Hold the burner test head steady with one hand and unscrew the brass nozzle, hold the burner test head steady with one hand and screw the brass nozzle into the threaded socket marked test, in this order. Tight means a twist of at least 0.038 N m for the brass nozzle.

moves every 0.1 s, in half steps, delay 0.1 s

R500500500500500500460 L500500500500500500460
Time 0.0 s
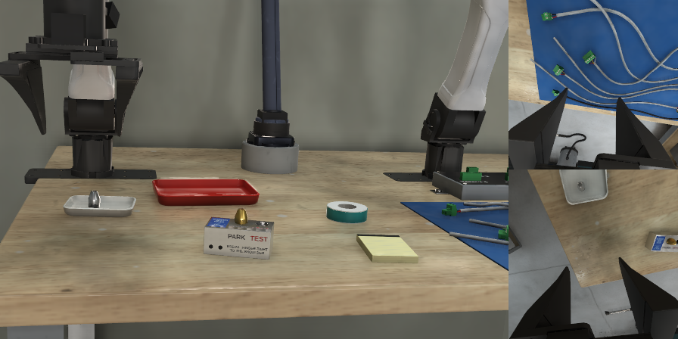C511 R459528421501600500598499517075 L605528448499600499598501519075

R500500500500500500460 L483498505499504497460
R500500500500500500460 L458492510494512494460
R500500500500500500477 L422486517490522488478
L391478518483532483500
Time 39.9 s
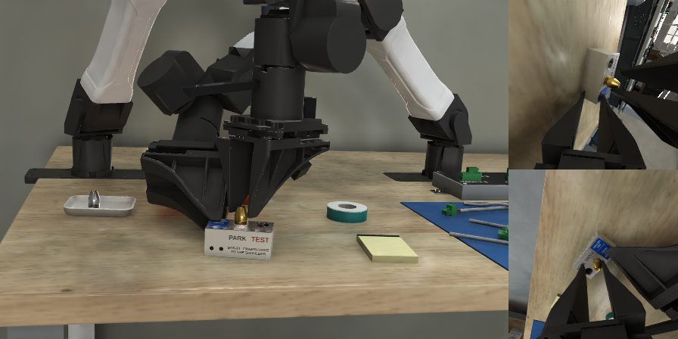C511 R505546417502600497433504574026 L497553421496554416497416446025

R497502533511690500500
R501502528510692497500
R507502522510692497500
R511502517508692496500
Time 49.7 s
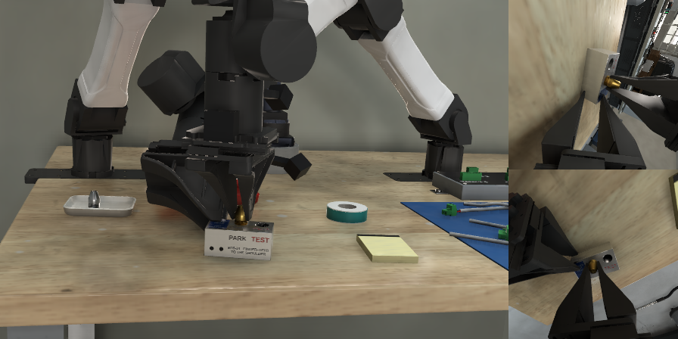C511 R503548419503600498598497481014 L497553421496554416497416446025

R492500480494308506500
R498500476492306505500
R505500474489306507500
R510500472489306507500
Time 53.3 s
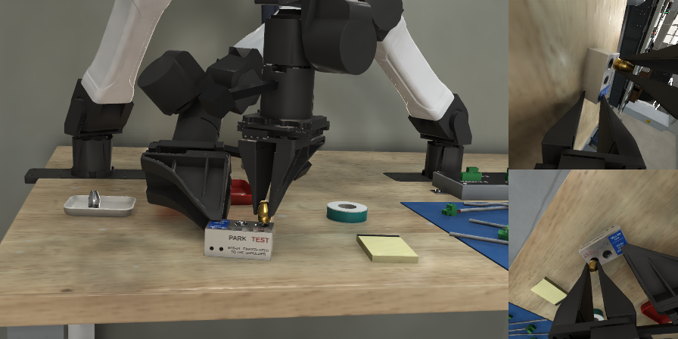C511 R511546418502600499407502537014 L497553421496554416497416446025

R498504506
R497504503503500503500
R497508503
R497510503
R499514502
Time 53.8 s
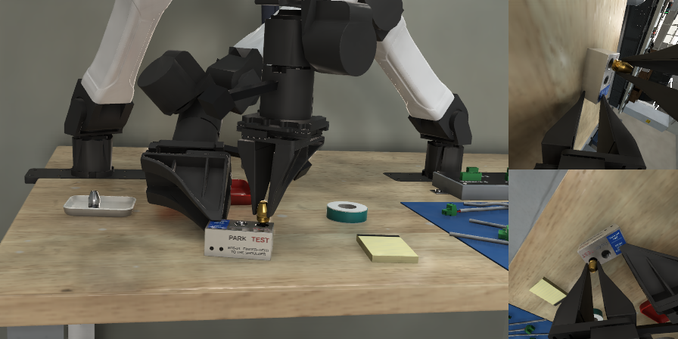C511 R510546418501600500407501537014 L497553421496554416497416446025

R502516501
R503516499501500503500
hold
hold
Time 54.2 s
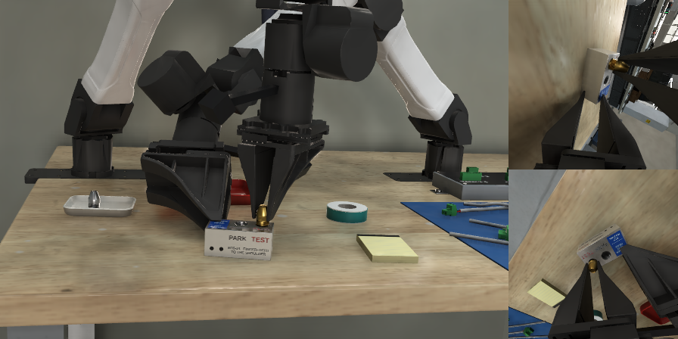C511 R510548418500600501407500537014 L497553421496554416497416446025

hold
R496506505500544500500
R490506511498590499500
R486506516498634499500
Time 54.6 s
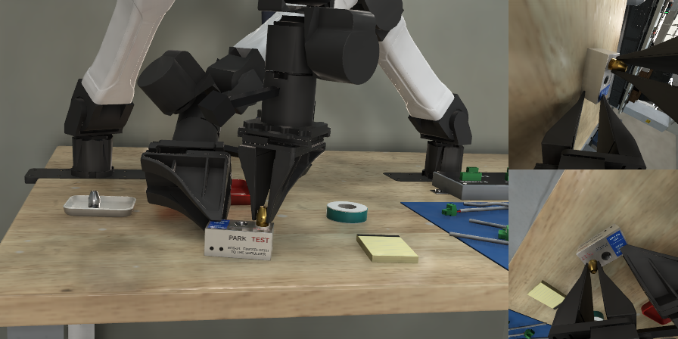C511 R510548418500600501409500542014 L497553421496554416497416446025

R484506520500662500500
R487504523504678501500
R491504526506686500500
R496502528508690501500
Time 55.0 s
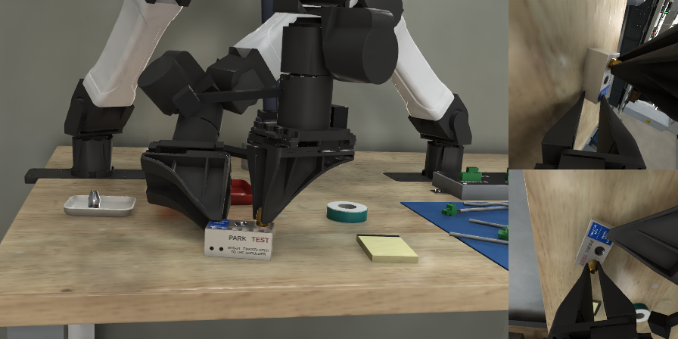C511 R510548418501600498454502589014 L497553421496554416497416446025

R503502527509692499500
R508502524510694497500
R512502519508694495500
R519500513507694492500
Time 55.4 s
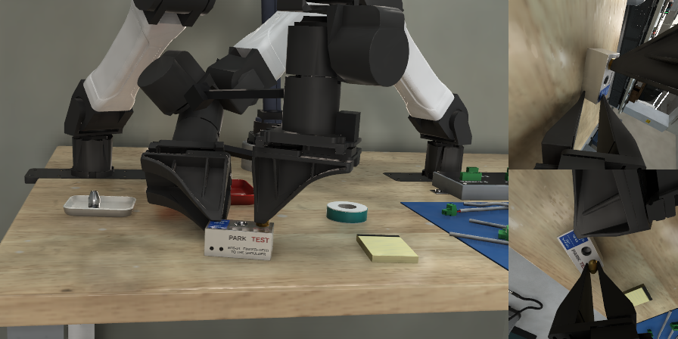C511 R509548418502600498536501593014 L497553421496554416497416446025

R524500504506694489500
R528500499505694487500
R529500496505694487500
R529498491505694485500
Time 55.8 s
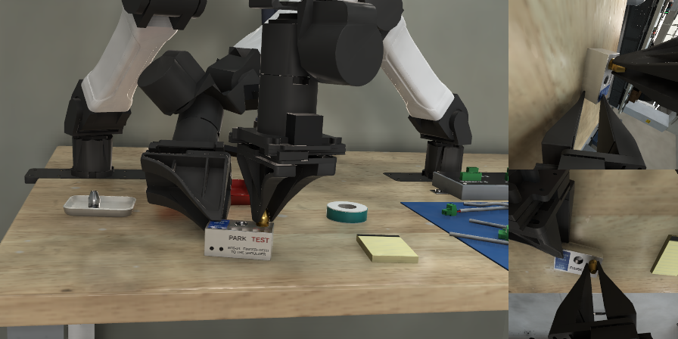C511 R509548418502600497590499543014 L497553421496554416497416446025

R530498487505694485500
R527498484505694485500
R526498482505694485500
R521498482505686485500
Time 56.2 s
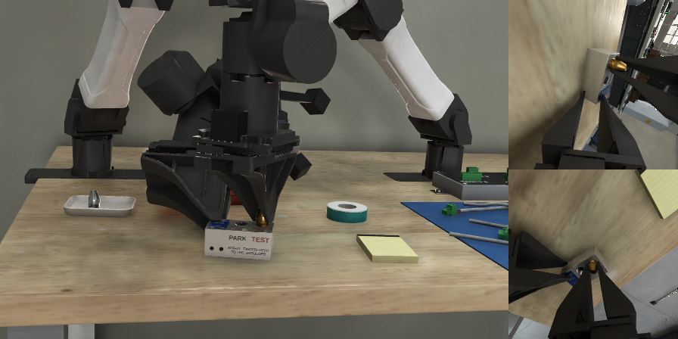C511 R509548419502600497586496450014 L497553421496554416497416446025

R518498485507668488500
R513498494506626489500
R508498503505584493500
R507498505
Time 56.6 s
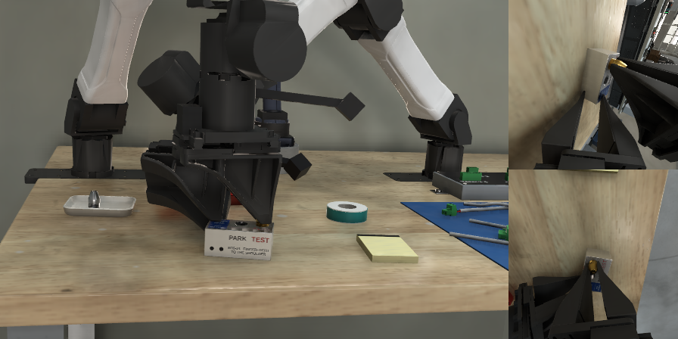C511 R510548419503600498536497407014 L497553421496554416497416446025

hold
R505500504
hold
R505500504503502499518
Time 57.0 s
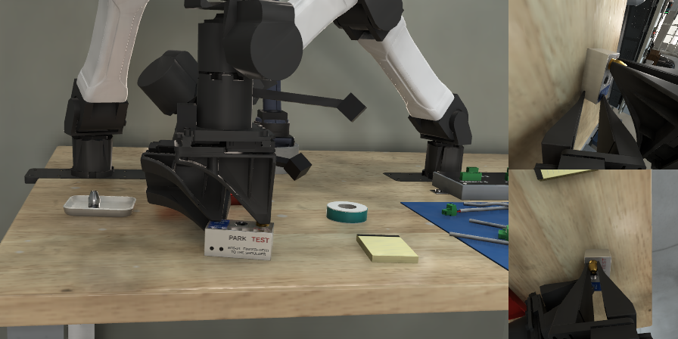C511 R510548419504600497517496402014 L497553421496554416497416446025

R505498504
R504496506503494499500
R497492509502454501500
R488490515501408504500
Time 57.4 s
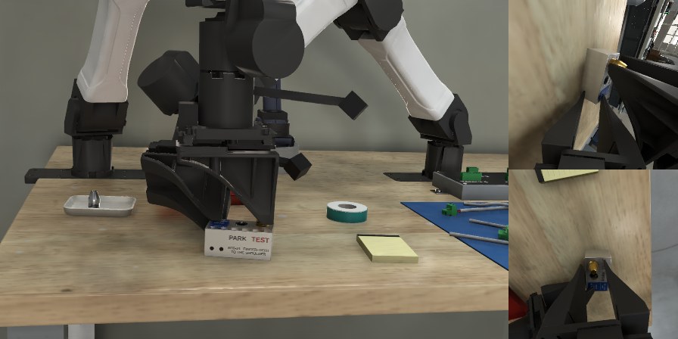C511 R510547419504600497517496402032 L497553421496554416497416446025

R482490519500364506500
R477492523501334509500
R470496523503320510500
R468500518502314511500
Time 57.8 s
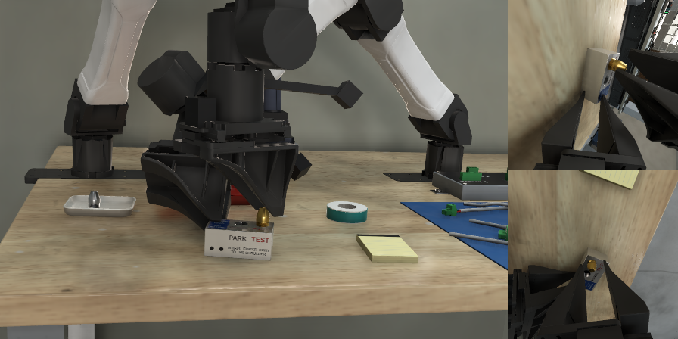C511 R510545419504600497565495424032 L497553421496554416497416446025

R468502512500310511500
R473502505500308511500
R480502497499308508500
R485502488497308508500
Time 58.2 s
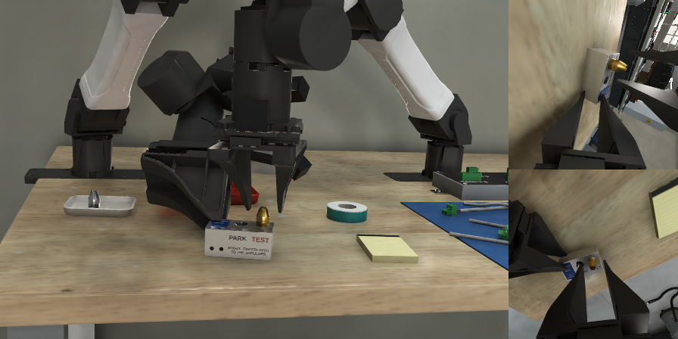C511 R509545419503600497600497497032 L497553421496554416497416446025

R492502482493308508500
R500504477491308507500
R505502474489308507500
R507500475489308507500
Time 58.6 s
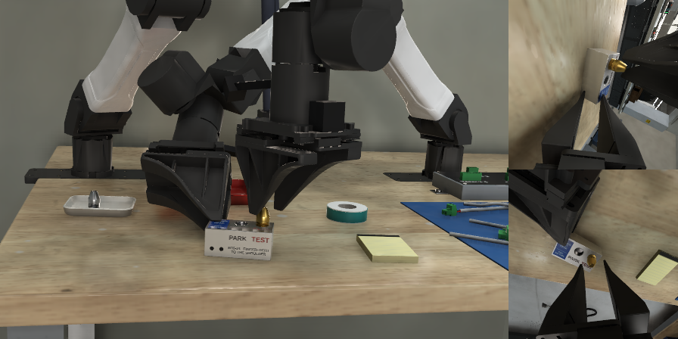C511 R510545418504600497567500574032 L497553421496554416497416446025

R511498476489308507500
R515492476487306506500
R519492477487306506500
R520492480487308506500
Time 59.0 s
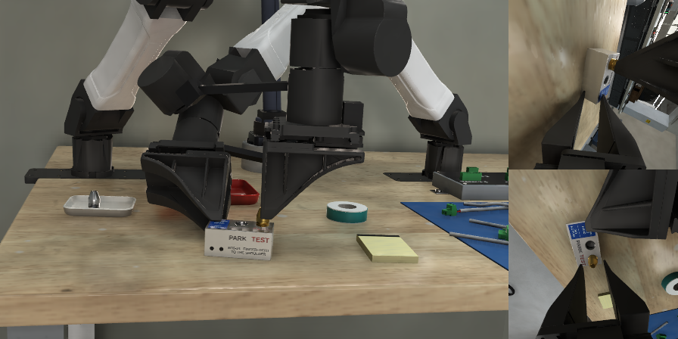C511 R510546418503600498488503599032 L497553421496554416497416446025

R521494484490326505500
R517498487492354504500
R507504492495396502500
R499508497
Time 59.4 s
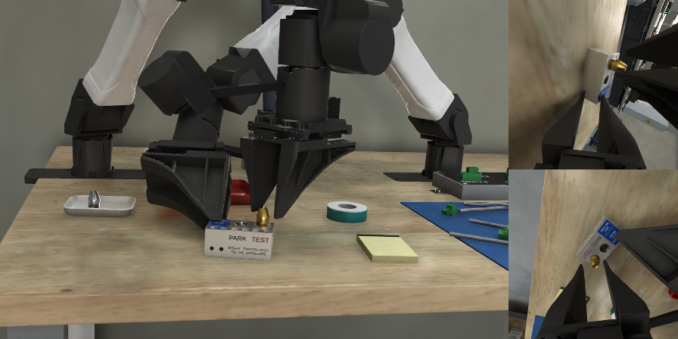C511 R511546418502600498427503568032 L497553421496554416497416446025

R496506499496464501500
hold
R503498492
R503496491496494499500
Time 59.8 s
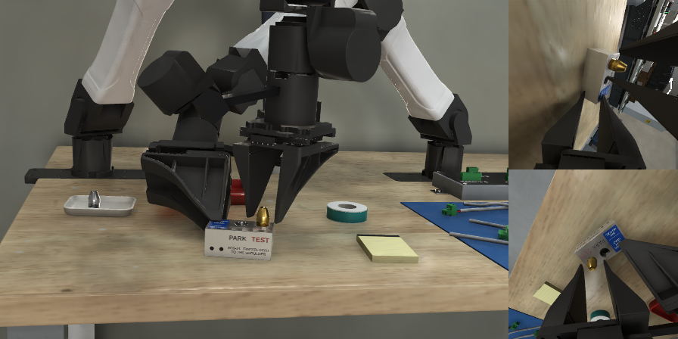C511 R510547419501600499412502547032 L497553421496554416497416446025

hold
hold
R499496496497498501479
hold
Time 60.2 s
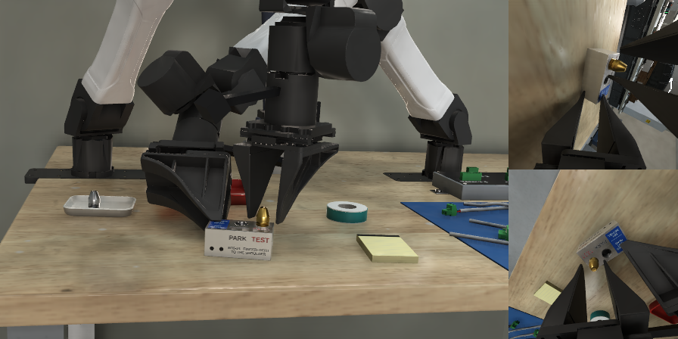C511 R510547418502600498411503545029 L497553421496554416497416446025

R499496496
hold
R501496496498506499500
R497498503501544498497
R492500510504592499497
R490502516506636500506
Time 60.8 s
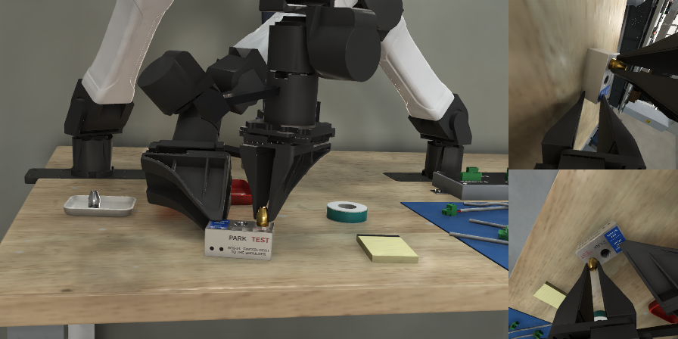C511 R510547419501600498412502547014 L497553421496554416497416446025

R487502519506664500500
R488500521506678500500
R493500525508686501500
R500498523508690501500
